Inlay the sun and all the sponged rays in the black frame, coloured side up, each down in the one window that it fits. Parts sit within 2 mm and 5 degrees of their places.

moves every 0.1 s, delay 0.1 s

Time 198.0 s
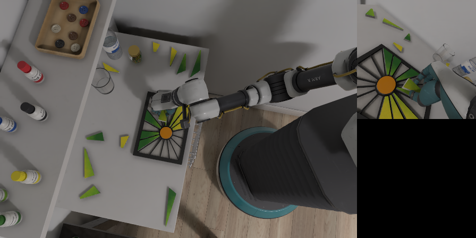C576 R481746311498600491401499512008t516531624i516563626m507544566r490542559l478541554e583719322

R504501438498497500500
R503502442498497501500
R503504455
R502504475499499500500
R501502491
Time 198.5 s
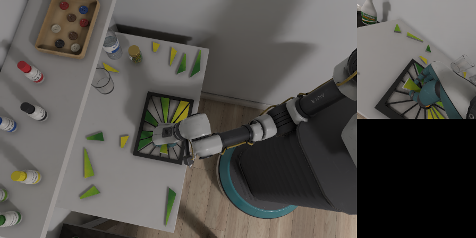C576 R482748284498599488400499508008t516531624i516563626m507544566r490542559l478541554e584718300

hold
hold
hold
R502498499
hold
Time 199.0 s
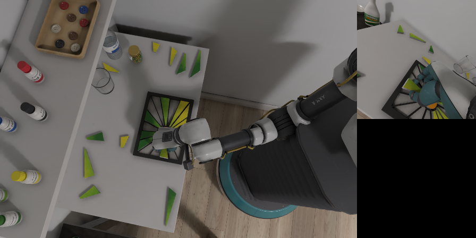C576 R482748283498599488400499508008t516531624i516563626m507544566r490542559l478541554e584718300

R502501499500499500500
R502503499501498501500
R502505500501498501500
R502504500
R501502501
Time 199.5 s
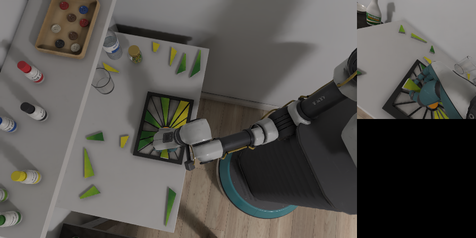C576 R482750283498599489400498505008t516531624i516563626m507544566r490542559l478541554e585719301

R501500502
R501499503
R501499503
R501499501501500500500
R501499499502500500500
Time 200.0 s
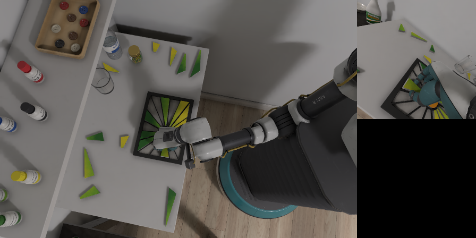C576 R482751285498599489400498505007t516531624i516563626m507544566r490542559l478541554e585719302

hold
R501499498502500500500t500503499i500497499
Rt500501500i500499500
Rt500499500i500501500
Rt500497500i500503500
